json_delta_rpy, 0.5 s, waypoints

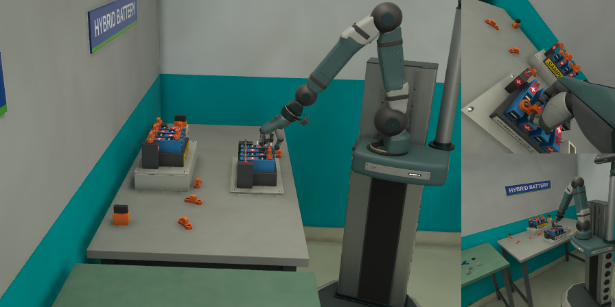R 162 -390 124, -9 -3 -100, 35 -94 0, 4, tips 15 34 123, 16 62 125, 7 45 63. Base. Camera 1938 162 798, -87 -34 -35, -38 93 3

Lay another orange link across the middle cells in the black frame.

{"arm": {"position": {"x": 1.1, "y": -0.8, "z": 17.6}, "grip": 0.11, "thumb": {"thumb_x": -0.1, "thumb_y": -5.6, "thumb_z": 1.0}, "index": {"index_x": 0.0, "index_y": 2.8, "index_z": 0.5}, "middle": {"middle_x": 0.0, "middle_y": -1.5, "middle_z": 3.0}}}
